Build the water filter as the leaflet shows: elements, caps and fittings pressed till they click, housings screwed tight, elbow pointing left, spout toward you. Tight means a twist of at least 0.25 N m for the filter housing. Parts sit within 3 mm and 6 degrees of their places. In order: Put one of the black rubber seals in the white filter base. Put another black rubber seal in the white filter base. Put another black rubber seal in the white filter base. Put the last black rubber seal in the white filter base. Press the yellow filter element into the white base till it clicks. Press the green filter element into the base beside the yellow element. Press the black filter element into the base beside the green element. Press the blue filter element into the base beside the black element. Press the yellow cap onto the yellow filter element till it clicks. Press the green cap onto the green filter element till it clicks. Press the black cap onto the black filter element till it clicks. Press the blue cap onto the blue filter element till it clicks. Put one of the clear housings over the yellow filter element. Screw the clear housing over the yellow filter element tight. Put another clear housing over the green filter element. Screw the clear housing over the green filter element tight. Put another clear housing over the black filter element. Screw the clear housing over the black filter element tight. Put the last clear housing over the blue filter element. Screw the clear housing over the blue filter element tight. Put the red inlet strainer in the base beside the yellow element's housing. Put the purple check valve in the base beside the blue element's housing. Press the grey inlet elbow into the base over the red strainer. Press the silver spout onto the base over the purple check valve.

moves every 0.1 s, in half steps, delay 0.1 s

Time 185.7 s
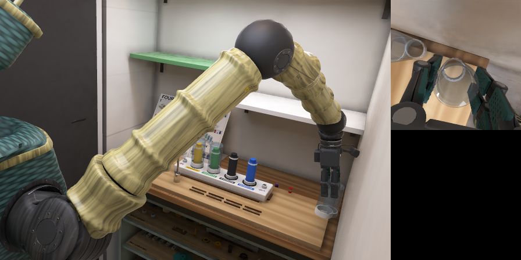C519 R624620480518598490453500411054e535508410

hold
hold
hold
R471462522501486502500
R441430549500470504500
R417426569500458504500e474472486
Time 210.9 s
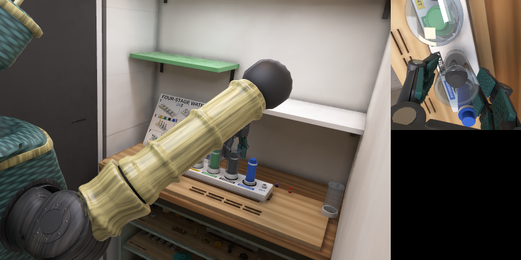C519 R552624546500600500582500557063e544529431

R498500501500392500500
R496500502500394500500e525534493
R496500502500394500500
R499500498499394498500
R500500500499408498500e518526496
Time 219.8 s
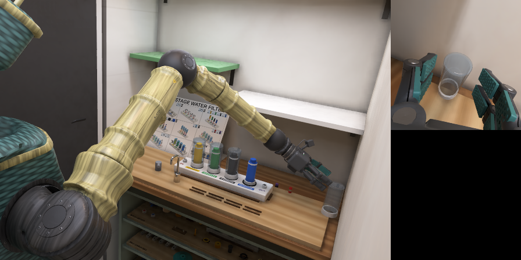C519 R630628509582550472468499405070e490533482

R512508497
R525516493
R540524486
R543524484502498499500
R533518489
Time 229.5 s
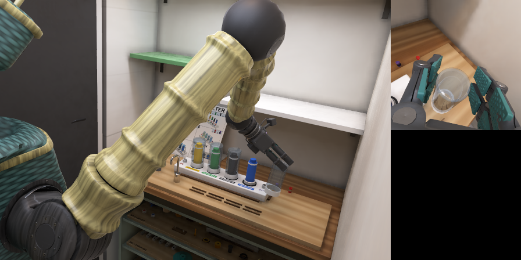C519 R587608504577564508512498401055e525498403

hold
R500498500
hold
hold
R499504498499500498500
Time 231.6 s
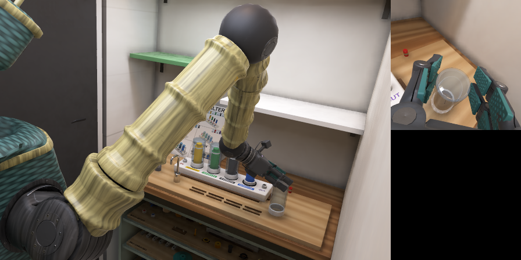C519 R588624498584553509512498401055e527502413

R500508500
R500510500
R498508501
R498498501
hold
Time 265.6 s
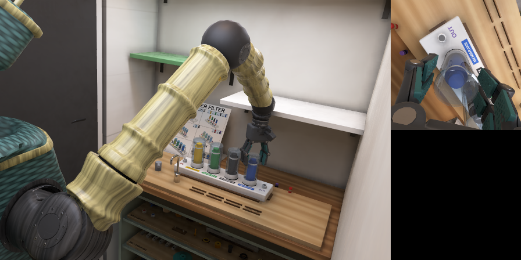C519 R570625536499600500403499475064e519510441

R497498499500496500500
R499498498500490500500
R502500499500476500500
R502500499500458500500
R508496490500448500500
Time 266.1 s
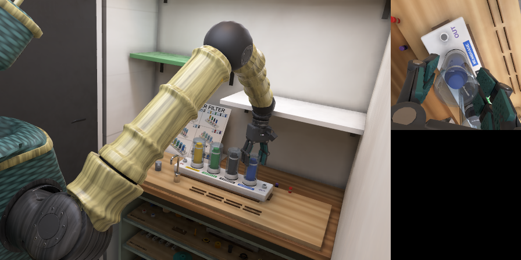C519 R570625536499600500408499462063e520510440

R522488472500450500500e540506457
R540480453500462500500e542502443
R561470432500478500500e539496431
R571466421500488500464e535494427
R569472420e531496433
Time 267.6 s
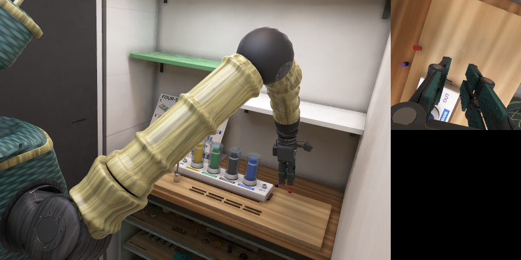C519 R599631514523597508467515407027e537512415

R554522579491434451500e480518575
R550514576486438451500
R540510568487448458500
R521512554489460466500
R504514538491474476500
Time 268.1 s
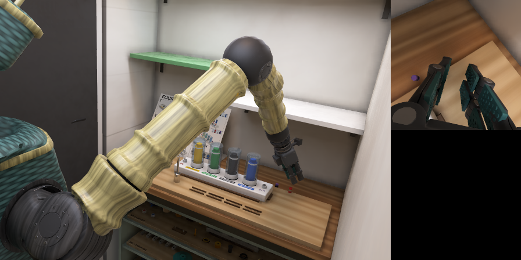C519 R612637533552583520528505404027e532517435

R489514518496488486500
R485512505499496494500
R489506501
hold
hold
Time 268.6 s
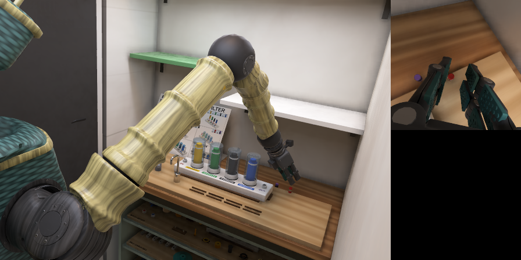C519 R610641536557579522536500407027e524518445

hold
hold
R503508505
R507522510e507518515
R514534511e511526519
R519538509e514530520
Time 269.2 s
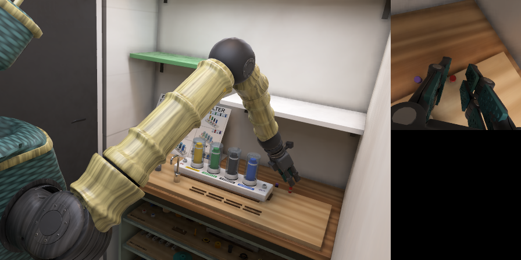C519 R611644538557579522536500407027e525519447

R517528508e511526515
R511516504e508516507
R505504502501500497500e502506504
Re500500500
hold
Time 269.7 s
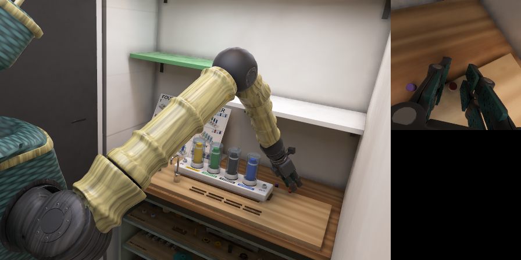C519 R615649539558579522536500407027e527525450

hold
R498500501500500500480
hold
hold
hold
R499496498
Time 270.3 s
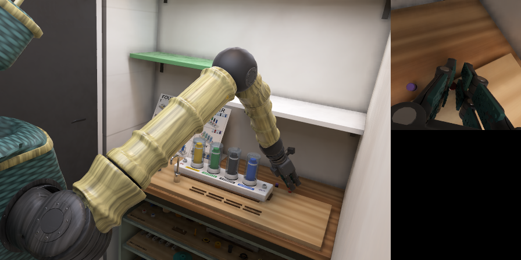C519 R615650539558579522536500407012e527525450

R493486494
R486470489
R474440477
R466424469
R474444477
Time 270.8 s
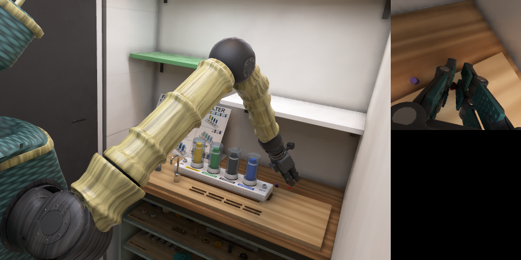C519 R611641536558578523536500407012e524519447

hold
hold
hold
hold
hold
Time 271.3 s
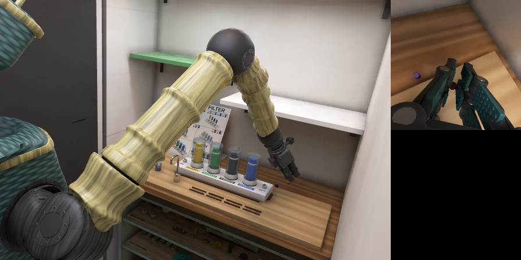C519 R609636534558579522536500407012e522514443

R498496501
R498496501
hold
hold
hold
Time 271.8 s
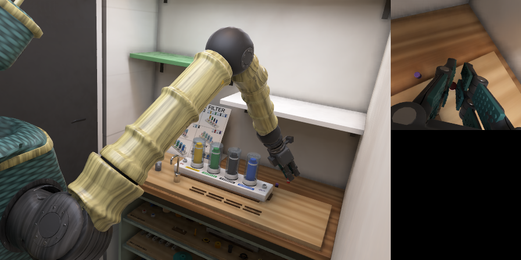C519 R609635534558579522536500407012e522513443

hold
R473460479500498504500e499468454
R444420460497498508500e495440412
R416408451494496516500e505440387
R399430454492494526500e524458379
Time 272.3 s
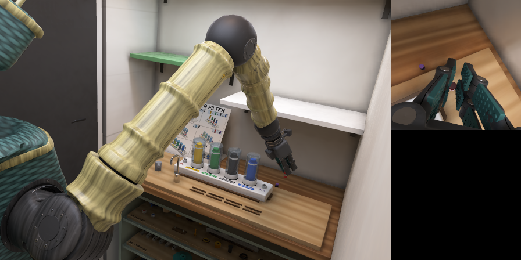C519 R601625529555581522537500407012e521507434

R389456459487490534500e538480381
R380470459485488540500e547500392
R371476465486488542500e547510410
R368478472490486540500e539512431
R369482488491486533500e521506455
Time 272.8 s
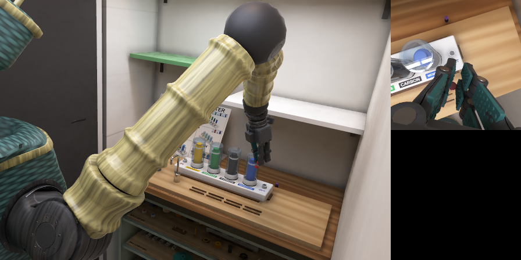C519 R570613518525595517546504411012e528501406

R368484501494486525500e506502480
R368486519499488516500e490492502
R371488531502490510500e475484518
R372488537503490505500e466480531
R373490541503490503500e459480536
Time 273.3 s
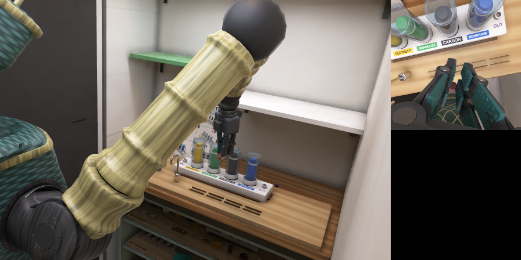C519 R535609521508598517554510417012e527499402

R378490545505490502500e451476542
R380492551507490497500e441474549
R390494566511492486500e414468566
R402500583514494478500e386466583
R419504601517494466500e383478596
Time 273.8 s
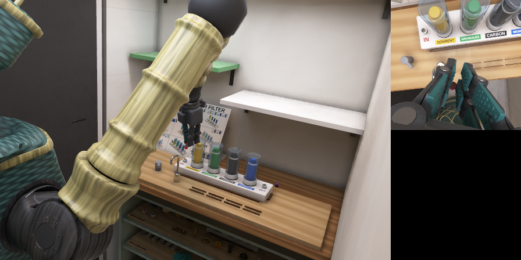C519 R504607536513596524562511422012e510491415

R438510610520496458500e394498604
R464526604519498460500e386506605
R486538594517498466500e373512602
R511556581512498474500e395528597
R533574566508500483500e434544592
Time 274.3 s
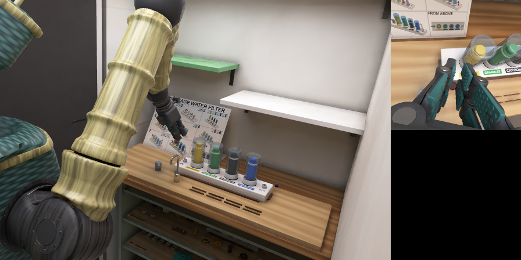C519 R492614563542583538566501425012e479491443

R549580550e470548578
R549574535e494544560
R536554521504498498500e504534542
R524532513
R511516506
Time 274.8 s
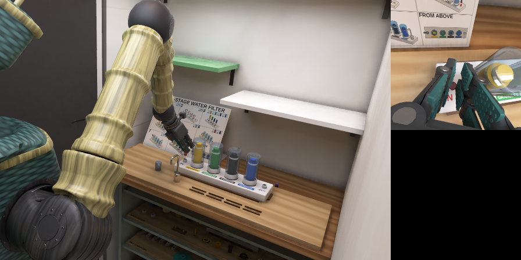C519 R503632574546579541566500425012e472502461

hold
hold
hold
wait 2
R502502499
R502504499
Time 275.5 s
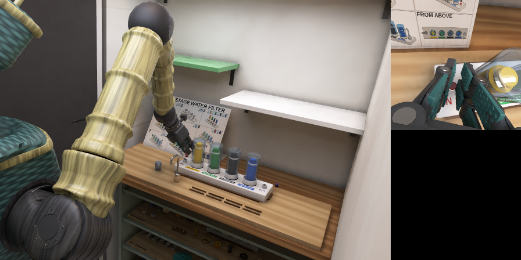C519 R504634574546579541566500425012e472503463

R502504499
hold
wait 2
R496502502501500502500
R493504503503500503500
R493506503503500503500
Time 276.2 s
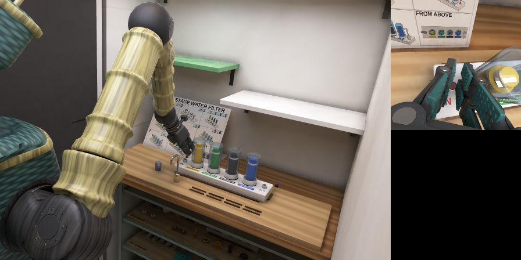C519 R504635574545579541566501425012e472503463

R493506503503500503500
R495506503503500503500
R497506499
R497504499
R500504500
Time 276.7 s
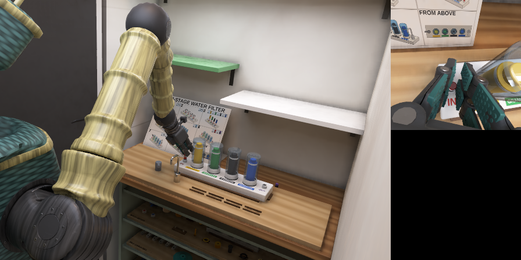C519 R502637575544579543566505425012e470504464

R501506502
R500508500
R500508500
R500508500
R500508500
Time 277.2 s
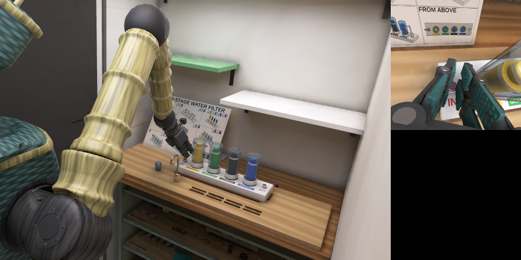C519 R502638575544579543566505425012e469505466

R500510500
Re506504504
hold
hold
hold
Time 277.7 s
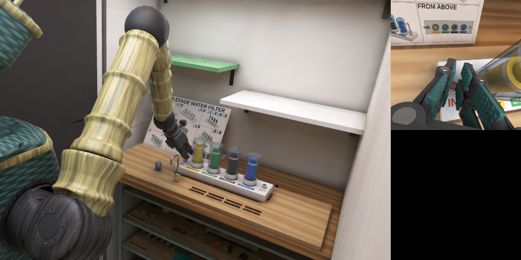C519 R502640575544579543566505425012e469506466

R500500500500500500514
R500500500500500500508
hold
hold
hold
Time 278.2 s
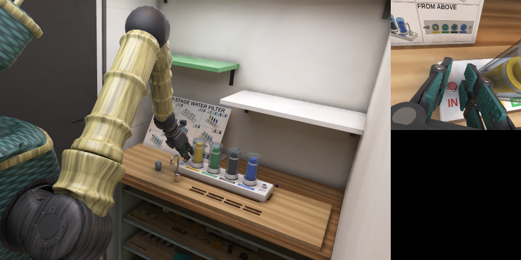C519 R502640575544579543566505425020e469506466

R497488499
R496472500500500500507
R492444502
R490416502e531468453
R487392501e539462440
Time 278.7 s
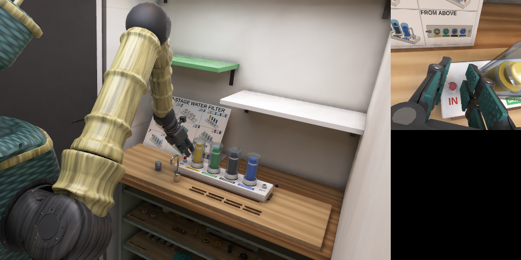C519 R502634575544579544566505425027e471503463

R489382501501502502500e537462437
R501388493504510509500e537466437
R520404482510520517500e541470435
R550426466517532527500e551474430
R576448450523544536500e563480427
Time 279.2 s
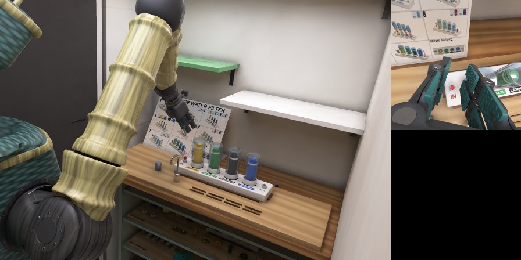C519 R502605574542580543560512421027e481493446

R593468439526554541500e569486424
R600478434527560545500e572492423
R603482433526562547500
R605484432524562548500
R603486433522562547500e571508425
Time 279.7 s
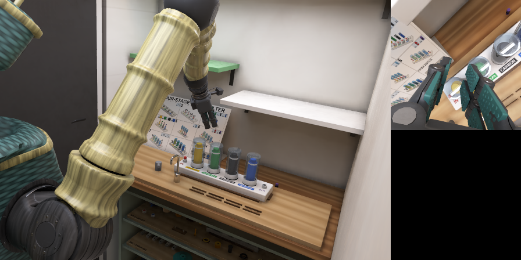C519 R527595558532584544503545411027e499489425

R603490433522562547500e572514427
R604502434519564546500e567518434
R601516438517566547500e561522446
R599532443517566547500e558528454
R598544446519564546500e557532461
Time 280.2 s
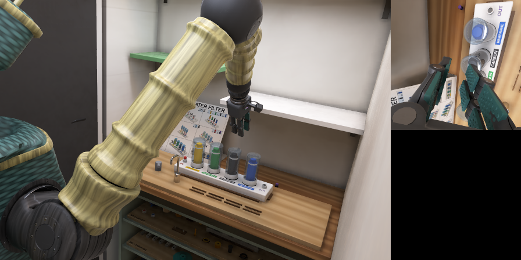C519 R556595539520587544433545441027e518493406

R599554448516566545500e558536469
R598560450515564546500
R591570469512558541500
R584576492510548535500e546548527
R570580527506532523500
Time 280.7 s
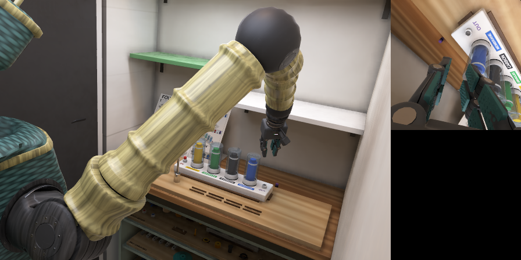C519 R583610526510587548401512498027e535505399

R556586554503518512500
R544588572500508504500
R538586582500502500500
R529574577
R521562565e520564563
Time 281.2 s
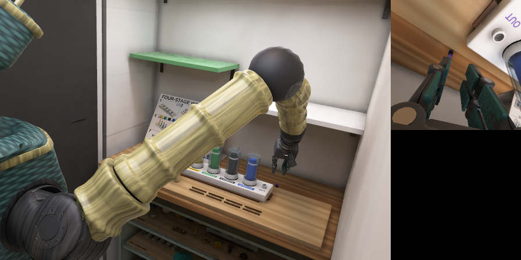C519 R598634540506587549401499515027e545523419

R515542546
R509526529
R501508517
hold
R496498502
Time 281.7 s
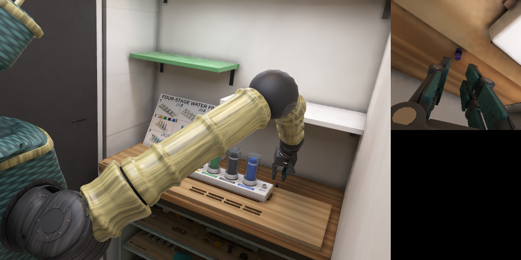C519 R603645551507587549401499515027e548534430

hold
hold
hold
hold
R498496501
R498496501
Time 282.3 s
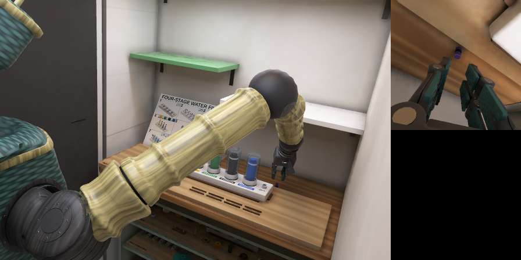C519 R602645551507587549401500515027e548534430

hold
hold
R502510504
R503524507
R506536513
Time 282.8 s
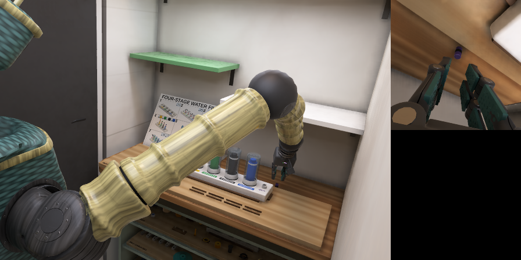C519 R603646552507587549401500515027e548534430

R506538517502500499500
R502530514
R501516511
hold
R498500501
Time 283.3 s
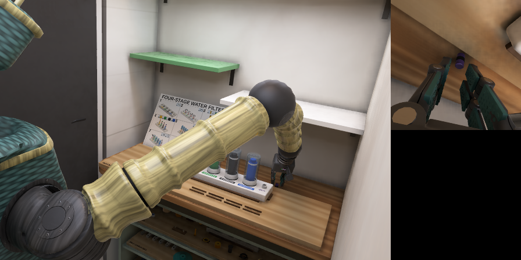C519 R604654555507587550401500515027e550541435

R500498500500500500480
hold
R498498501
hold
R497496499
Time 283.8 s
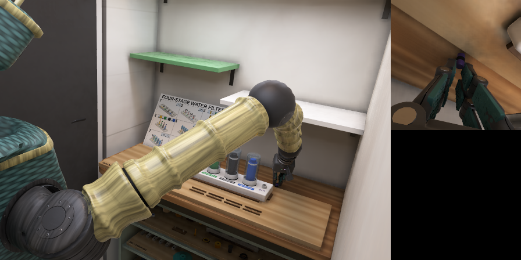C519 R604654555507587550401499515012e550541435

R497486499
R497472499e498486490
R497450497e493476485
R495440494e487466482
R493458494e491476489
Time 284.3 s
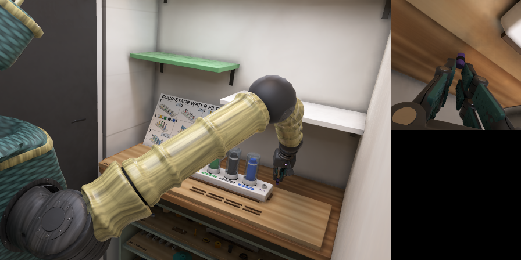C519 R604647555507586550401499515013e549538433

R497484497e497492497
hold
hold
R498498501
hold
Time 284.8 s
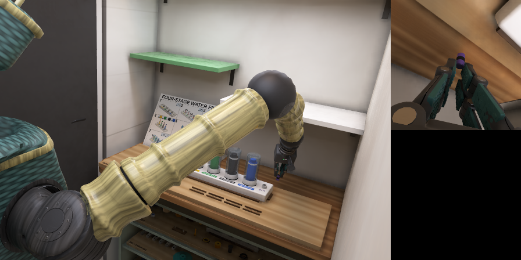C519 R603643554507587550401499515012e548535432

hold
R498500501
hold
hold
hold
R480478476
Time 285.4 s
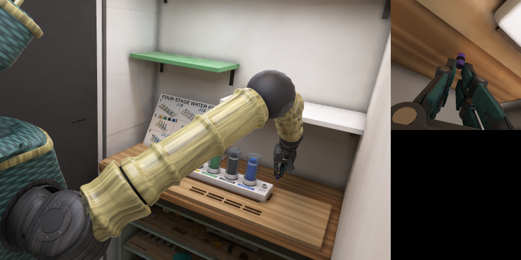C519 R603643554507587550401500515012e548535432

R458458451
R437456430e474426439
R427472423e466426445
R437490430498502501500e461432458
R449494442
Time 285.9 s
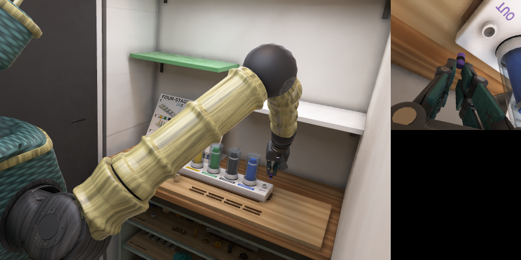C519 R589635539508586550401500515012e542520420

R464496459
R478498475
R489500490
hold
hold
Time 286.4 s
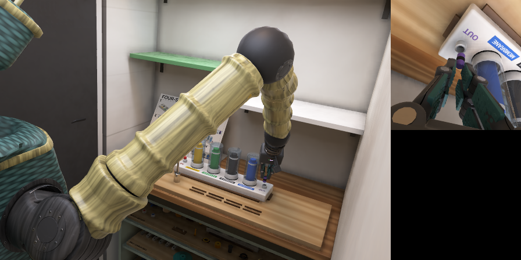C519 R583634532508586550401500516012e537511414

hold
hold
R500500500
hold
R500500500
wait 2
R499502498
R501506497
R503508497
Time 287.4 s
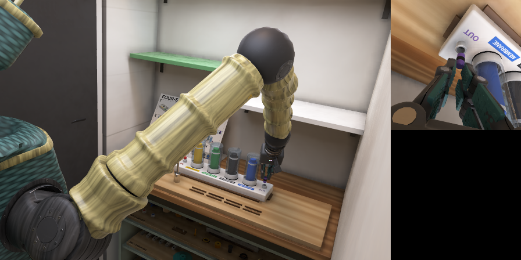C519 R583635531508586550401500516012e537512414

R503508497
R499508498
R497508499
R498506501
R500506500
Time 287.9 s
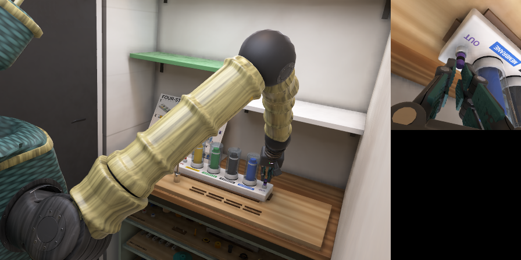C519 R583637531508586550401500515012e538513415

R500506500
R500506500
R498508501
R498508501
R498508501
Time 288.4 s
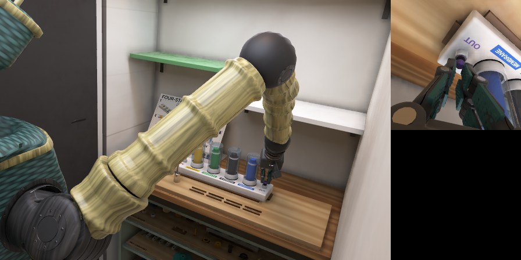C519 R583640531507586550401500516012e539514415

R499506498
R499504498
hold
hold
R498502501500500500514
R498502501500500500508
